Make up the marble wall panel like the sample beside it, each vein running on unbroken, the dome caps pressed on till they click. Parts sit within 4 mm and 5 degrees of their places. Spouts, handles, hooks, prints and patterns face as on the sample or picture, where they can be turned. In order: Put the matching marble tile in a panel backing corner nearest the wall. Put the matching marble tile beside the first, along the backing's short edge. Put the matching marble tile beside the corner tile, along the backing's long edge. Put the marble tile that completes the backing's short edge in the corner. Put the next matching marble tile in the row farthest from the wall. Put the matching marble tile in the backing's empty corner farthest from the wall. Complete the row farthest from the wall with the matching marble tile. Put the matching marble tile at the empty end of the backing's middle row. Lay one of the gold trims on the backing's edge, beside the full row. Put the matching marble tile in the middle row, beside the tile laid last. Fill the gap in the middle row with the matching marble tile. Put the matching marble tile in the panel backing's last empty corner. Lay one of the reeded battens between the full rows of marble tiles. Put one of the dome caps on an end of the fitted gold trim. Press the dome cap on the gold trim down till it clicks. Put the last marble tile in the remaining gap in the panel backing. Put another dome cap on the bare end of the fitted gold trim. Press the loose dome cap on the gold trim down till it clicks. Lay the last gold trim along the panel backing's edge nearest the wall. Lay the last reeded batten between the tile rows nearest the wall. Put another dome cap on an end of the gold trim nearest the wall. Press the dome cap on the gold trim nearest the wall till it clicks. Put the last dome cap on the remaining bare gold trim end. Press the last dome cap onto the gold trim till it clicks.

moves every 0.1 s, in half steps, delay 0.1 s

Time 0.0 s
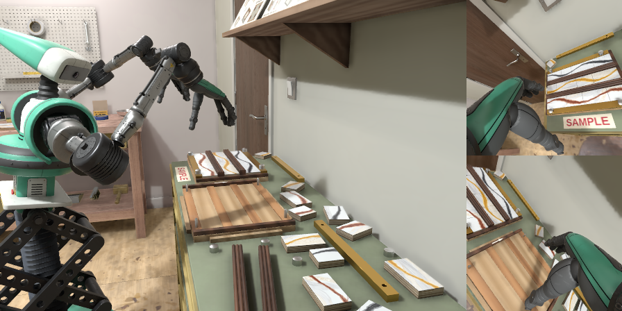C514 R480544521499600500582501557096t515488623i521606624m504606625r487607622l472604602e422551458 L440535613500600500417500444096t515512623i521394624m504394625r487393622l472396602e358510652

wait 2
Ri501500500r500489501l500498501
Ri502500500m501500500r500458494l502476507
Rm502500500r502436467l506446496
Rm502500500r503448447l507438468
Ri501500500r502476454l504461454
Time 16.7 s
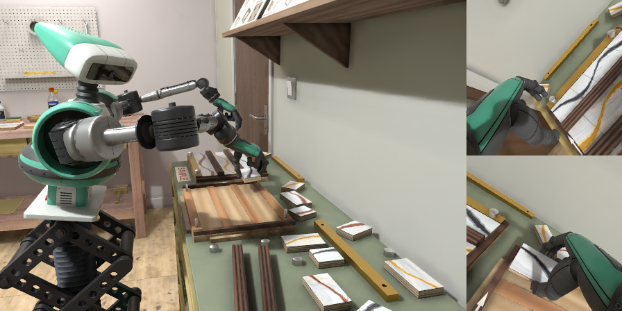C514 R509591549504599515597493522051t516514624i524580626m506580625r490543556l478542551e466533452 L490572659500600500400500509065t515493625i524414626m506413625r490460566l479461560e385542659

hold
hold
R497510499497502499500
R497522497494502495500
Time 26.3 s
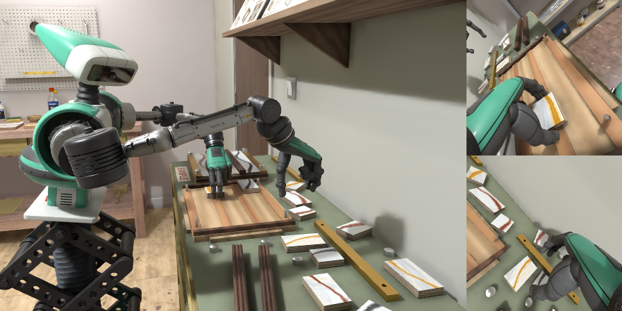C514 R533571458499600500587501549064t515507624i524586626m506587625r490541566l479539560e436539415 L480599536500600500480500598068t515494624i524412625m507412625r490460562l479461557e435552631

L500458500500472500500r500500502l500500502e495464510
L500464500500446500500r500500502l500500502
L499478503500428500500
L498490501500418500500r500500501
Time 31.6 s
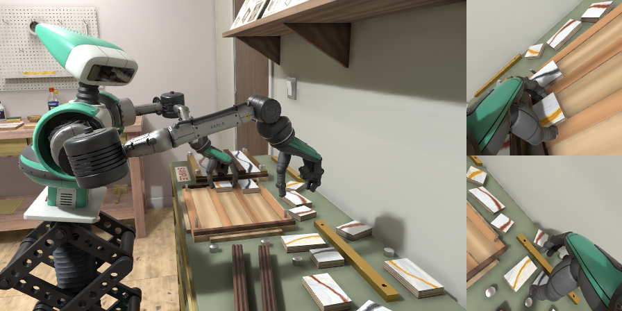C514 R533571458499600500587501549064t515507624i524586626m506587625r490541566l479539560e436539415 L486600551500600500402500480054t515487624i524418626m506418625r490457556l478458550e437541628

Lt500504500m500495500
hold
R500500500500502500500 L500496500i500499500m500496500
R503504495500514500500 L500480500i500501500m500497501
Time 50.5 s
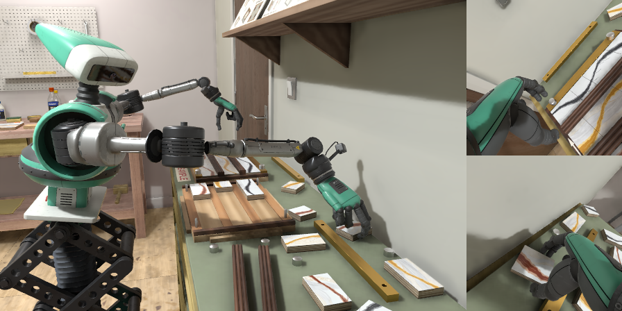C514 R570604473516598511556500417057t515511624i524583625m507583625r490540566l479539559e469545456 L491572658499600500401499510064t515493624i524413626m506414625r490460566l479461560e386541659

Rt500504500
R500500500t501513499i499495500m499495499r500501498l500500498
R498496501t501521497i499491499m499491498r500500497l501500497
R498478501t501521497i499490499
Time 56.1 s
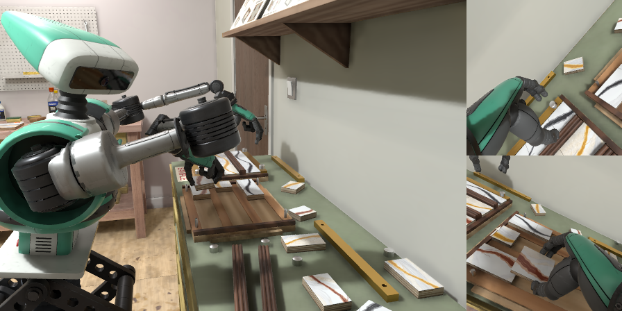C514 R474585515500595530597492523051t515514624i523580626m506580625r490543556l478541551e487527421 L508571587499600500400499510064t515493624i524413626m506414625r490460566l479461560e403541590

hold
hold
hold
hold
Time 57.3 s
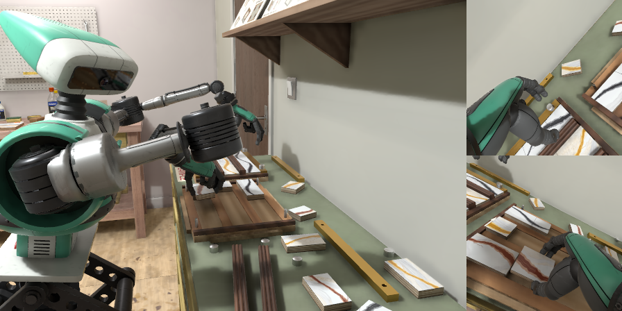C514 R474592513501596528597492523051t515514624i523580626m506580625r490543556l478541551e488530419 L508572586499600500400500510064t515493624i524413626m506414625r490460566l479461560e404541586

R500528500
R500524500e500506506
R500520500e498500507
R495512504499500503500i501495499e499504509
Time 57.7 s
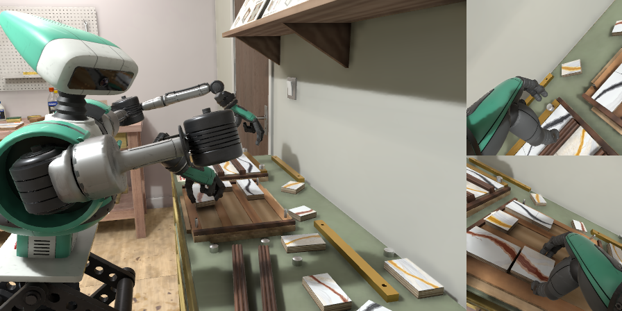C514 R474598513501596528597492523051t515514624i523580626m506580625r490543556l478541551e488532420 L508572586499600500400499510064t515493624i524413626m506414625r490460566l479461560e404541586

R492504507499500504500t500507500i500496500m500497500
R495504504499500509500t500502500i500499500m500499500
R501504502498500513500t500499500i499501500m500501500
Rt500498500i500501500m500501500
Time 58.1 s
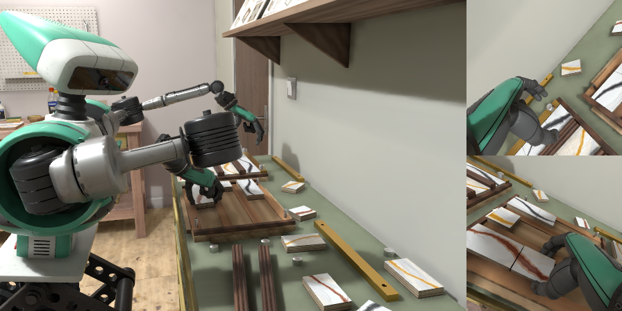C514 R473599514497596527597497523052t515514624i524581626m507581626r490543556l478541551e488533421 L508572586499600500400499510064t515493624i524413626m506414625r490460566l479461560e404541586

Rt500497500i500501500m500501500
Rt500497500i500502500m500502500
Rt500496500i500504500m500504500
Rm500504500
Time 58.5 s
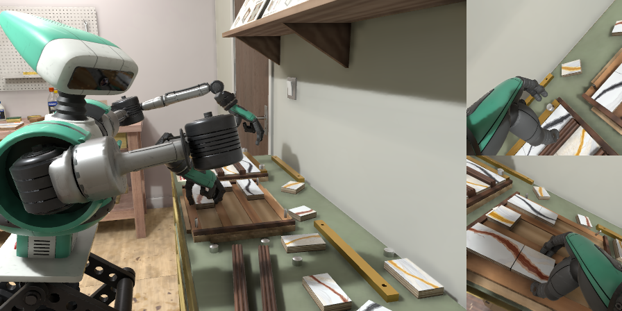C514 R473599514494596526597499523057t515511624i524583626m507583625r490543556l478541551e489534420 L508571586500600500400500510064t515493624i524413626m506414625r490460566l479461560e404541586

Ri500501500
R500496500m500502500 L501500497
R500480500498500501500 L507502481500506500500
R505460494m500499500r500499502l500500502 L515506460500514500500
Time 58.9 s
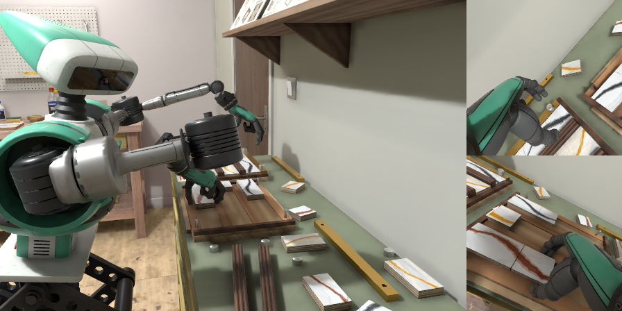C514 R473599514494596526597499523062t515509624i524585626m507586625r490543556l478541551e489534420 L509572585499600500400500510064t515493624i524413626m506414625r490460566l479461560e404541586

R518452471498498501500r500500504l500499504 L525510433500522500500
R535456443497496499500r500499503l500499503e504470425 L534514414500526500500
R546466421496494499500r500498506l501497504 L541516401500530500500
R551478409494494500500l501498503 L541516397500532500500
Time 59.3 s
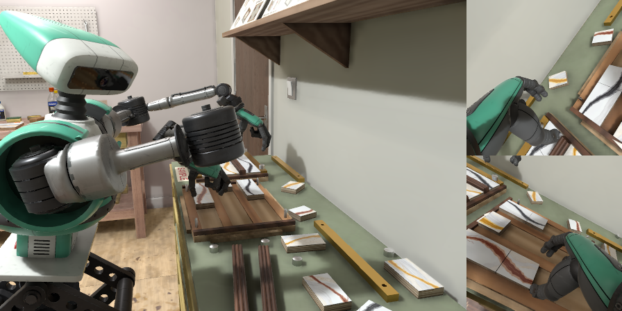C514 R478590506494597524597499525062t515509624i524585626m507585625r490542560l478540555e489530412 L514574571499600500403499526064t515493624i524413626m506414625r490460566l479461560e409541585

R554484406494494500500r500500504l501499504 L539518398500532500500
R557484407493494498500r500500502e481496384 L539518398500532500500e559496480
R556484405493494498500r500500502e474496389 L539518398499532498500e559494475
R554486406494494500500l500500501e464506392 L539516398499532498500
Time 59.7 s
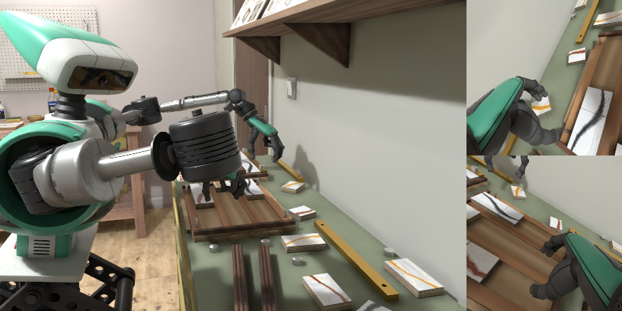C514 R489587487494598520596500529062t515509624i524585626m507585625r490541564l479539559e487529389 L523578549499600500412499548064t515493624i524413626m506414625r490460566l479461560e421541581

R554486406494494500500e458510398 L539518398500534500500
R554486406493494498500t500499500i500501500m500501500r500500501e451510404 L541516397500534500500
R554484406495494497500e447512412 L541518397499532498500
R554484406495494497500 L540516400499532498500
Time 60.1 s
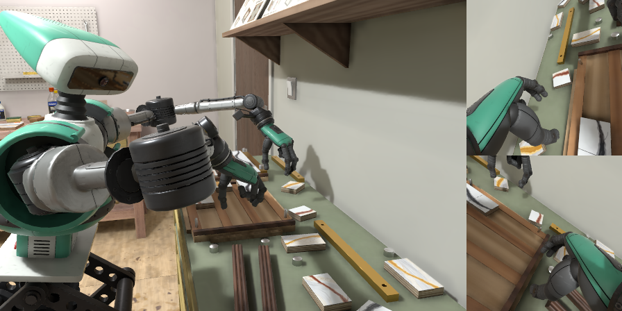C514 R501584467494599516594501533062t515508624i524585626m507586625r490541566l478539559e478530367 L531582528499600500426499567064t515493624i524413626m506414625r490460566l479461560e435541574

R554484406493494498500 L537520398500532500500
R557484407493494498500 L538520400500532500500
R556484405493496498500 L534532414499526498500
R556486403496496499500 L526542435499520498500
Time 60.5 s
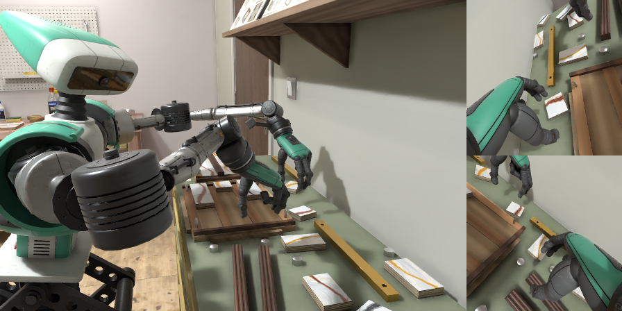C514 R512581447494599512593501537063t515508624i524586626m507586625r490541566l478539560e466535352 L539586507499600500444499583064t515493624i524413626m506414625r490460566l479461560e450544561

R554484406496494499500 L514548464499512498500e520518471
R553484408495494497500 L505542484
R553484408492494496500 L501526497
R552486406493494498500 L500510500500500500500
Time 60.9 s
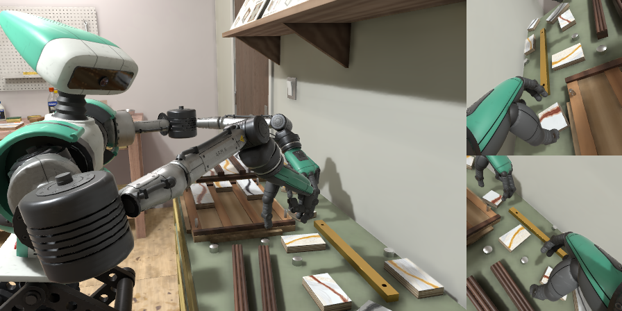C514 R524577427495600509591501541063t515508624i524586626m507586625r490541566l478539560e457539344 L542595500500600500450500587064t515493624i524413626m506414625r490460566l479461560e456547553

R554486406493494498500
R554486406495494497500t500499500i500501500
R554486406494494495500
R553486408492494496500e497496497
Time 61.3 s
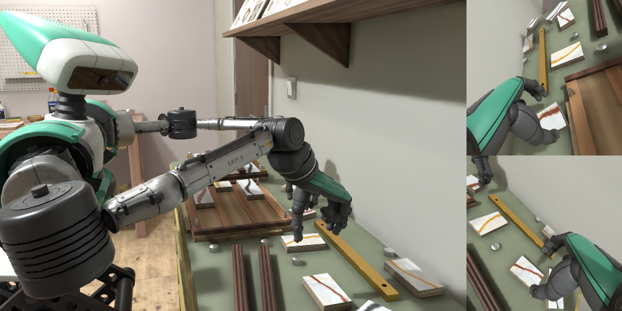C514 R536575408496600505589501545064t515508624i524586626m507586625r490541566l478539560e452541341 L542596500500600500450500587064t515493624i524413626m506414625r490460566l479461560e456548553

R552486411493494498500e503494501
R548486418495494497500e508494504
R536490434e508498504
R526490454497498497500e507496502
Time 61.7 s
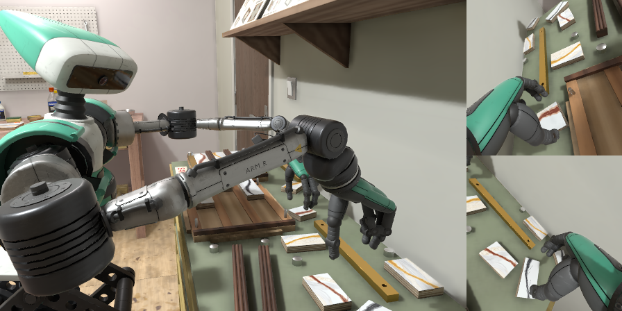C514 R546572390498600501587502549064t515507624i524587626m507586625r490541566l478539560e452540341 L542596500500600500450500587064t515493624i524413626m506414625r490460566l479461560e456548553

R514494477e505498503
Re504498501
hold
hold
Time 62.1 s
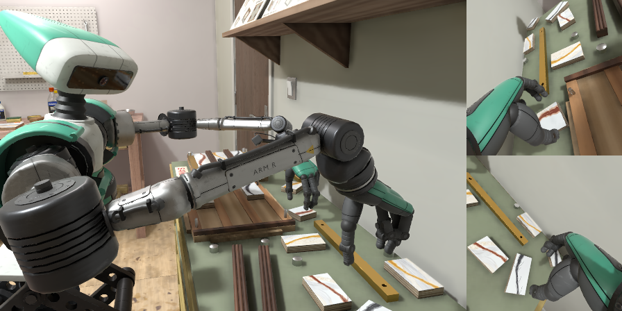C514 R549571385499600500587501549064t515507624i524587626m507586625r490541566l478539560e453540341 L542596500500600500450500587064t515493624i524413626m506414625r490460566l479461560e456548553

hold
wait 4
L499516503
L499532503t500498500i500502500m500502500
L499540503t500496500i500501500
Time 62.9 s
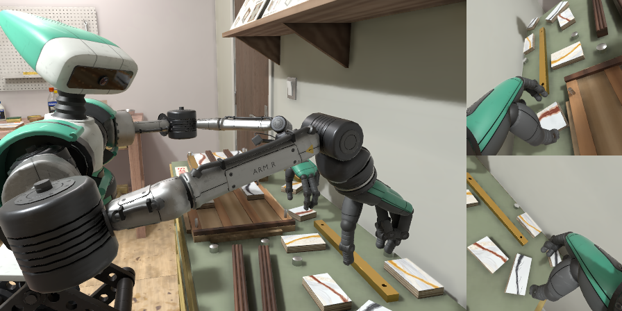C514 R549571385499600500587501549064t515507624i524587626m507586625r490541566l478539560e453539341 L542597500500600500450500587064t515493624i524413626m506414625r490460566l479461560e456548553

L501534502t500491500i500504500m500504500r500500498l500500498
L498524501t500496500i500504500m500504500r500500501l500499500
L498512501t500496500i500504500m500505500r500500501l500500501
Li500505500m500504500r500500501l500500501
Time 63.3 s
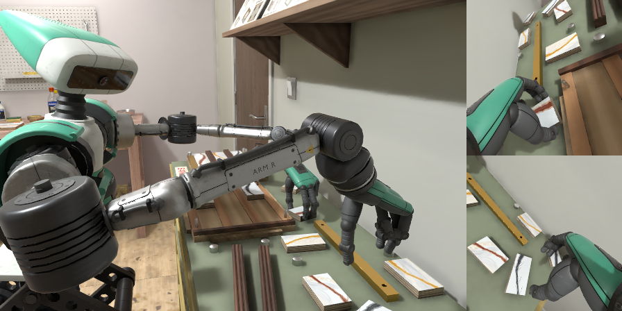C514 R549571385499600500587501549064t515507624i524587626m507586625r490541566l478539560e453540341 L542604501500600500450500587055t515486624i524417626m506417625r490460565l479461559e455552553

L500500500t500495500i500502500m500502500
Lt501486498i499505499m500505498r500500497l500500497
L500496500t501477496i499509499m500509498l501500497
L500478500t501480497r500500497
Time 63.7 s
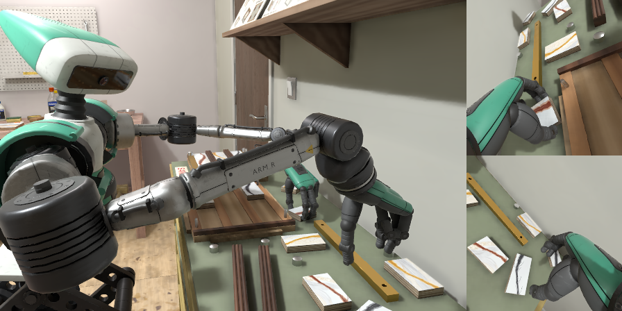C514 R549571385499600500587501549064t515507624i524587626m507586625r490541566l478539560e453540341 L542604501500600500450500587051t516485624i523419625m506419625r490460565l478461558e455552553

L497454499i500510499m500511498r500500497l501499497
R498498501 L486430494499492498500t501484497i500509499m500510498r500500497e489464520
L469418487499482498500t500487498i500508500m500508499r500500497e476452537
L442432476501464497500t500489499i499506500m500507499r500500497l500500498
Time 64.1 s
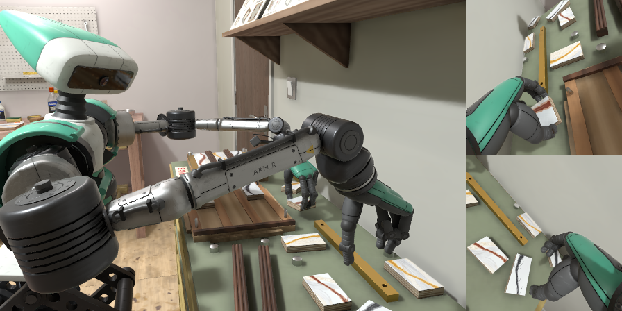C514 R549571385499600500587501549064t515507624i524587626m507586625r490541566l478539560e453540341 L540594500500600500447500585050t515484624i524419625m506419625r490460561l479460555e455548555

L418456467501450496500t500490499i499505500m500506499l500500498
L401480459500440494500t501491499m500505499r500499497l500500498
L395492453499438496500i500504499l500499498
L392500450499436496500t501491499
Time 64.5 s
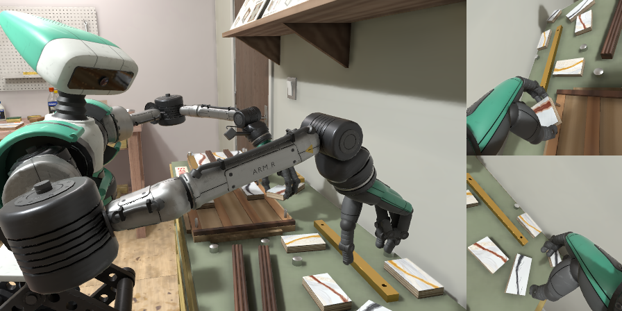C514 R549571386499600500587501549064t515507624i524587626m507586625r490541566l478539560e453540341 L523586493504600501420502560051t515485624i524419626m506419625r490459558l479460553e444538566

L392500450501434496500r499499499e496464495
L393500452503432495500t500491499l500499499e518464476
L395500451503434497500e540466452
L397502452503436497500r500498499e554470433
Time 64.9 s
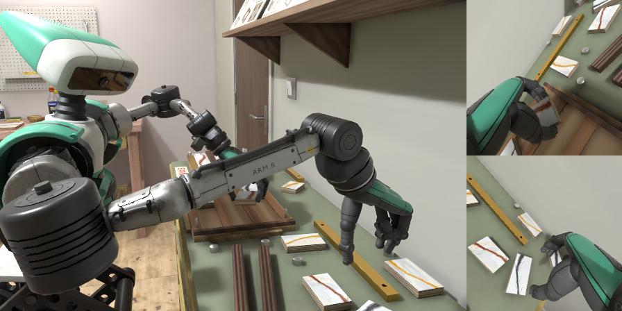C514 R549571385499600500587501549064t515507624i524587626m507586625r490541566l478539560e453540341 L501586484506600504402506518051t516485624i524419625m506420625r490459557l478458551e442531567

L404506454505440496500e564476415
L429518468504458499500e551490428
L456530480503478501500e533500450
L479524492e517508474
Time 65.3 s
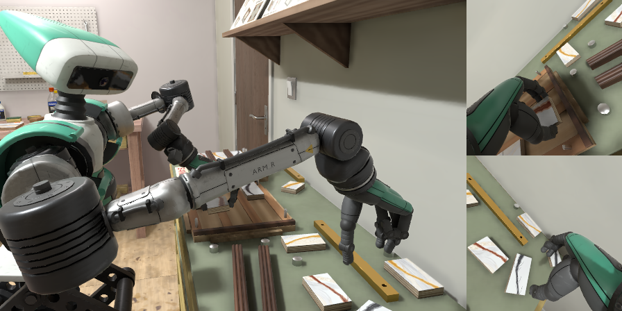C514 R549571385499600500587501549064t515507624i524587626m507586625r490541566l478539560e453540341 L484589476507599508402508482051t515485624i524419625m506420625r490457556l478458551e453526553

hold
L497502499501500502500
hold
hold
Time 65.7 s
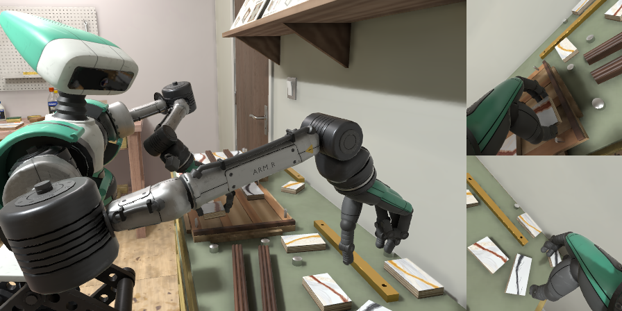C514 R549571386499600500587501549064t515507624i524587626m507586625r490541566l478539560e453540341 L482591476506599509402507481051t515485624i524419625m506420625r490457556l478458551e455527550

L498510501498500501500
L496522501494502502500
L496528501
L498528501
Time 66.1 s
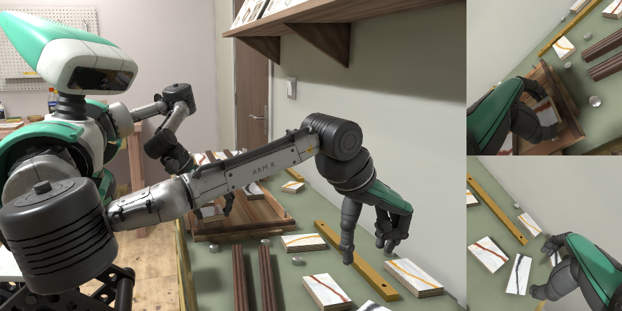C514 R549571385499600500587501549064t515507624i524587626m507586625r490541566l478539560e453540341 L482594475505600507402506481051t515485624i524419625m506420625r490457556l478458551e455529551

L500526500
L499520498
L496512495498500501500
L496506493499500504500t500493499i500503500m500504499
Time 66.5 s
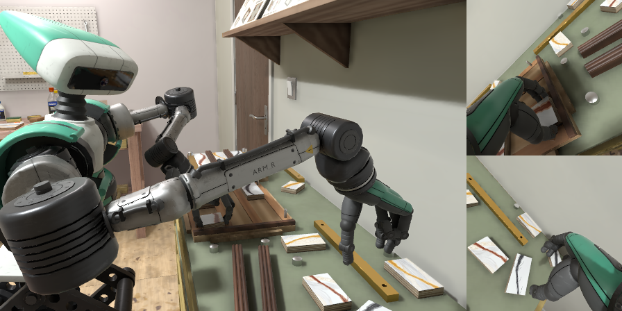C514 R549571385499600500587501549064t515507624i524587626m507586625r490541566l478539560e453540341 L481599475505600506402506481051t515485624i524419625m506420625r490457556l478458551e456532550

L498504494499500509500t500497500i500501500m500501500
L501504497496500514500t500501500i500499500m500499500
Lt500502500i500499500
Lt501502500i500499500m500499500
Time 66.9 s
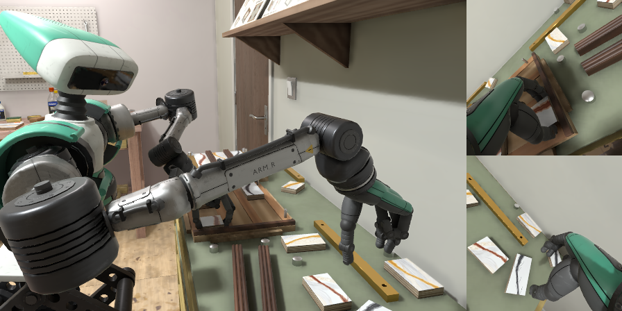C514 R549571386499600500587501549064t515507624i524587626m507586625r490541566l478539560e453540341 L481600474498600504402499481053t515486624i524418625m506418625r490457556l478458551e456533551

Lt500503500i500498500m500498500
Lt500504500i500496500m500496500
Li500496500
L500500500i500496500m500499500
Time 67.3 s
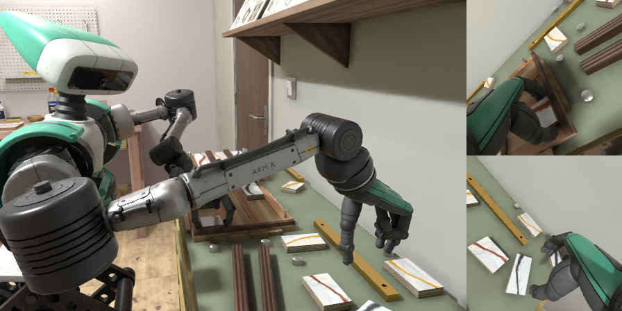C514 R549571385499600500587501549064t515507624i524587626m507586625r490541566l478539560e453540341 L481600474498600504402498481059t515489624i524415625m507415625r490457556l478458551e456533551

hold
Li501498500
hold
L501502502
L499502503501500502500
hold
Li500501500
hold
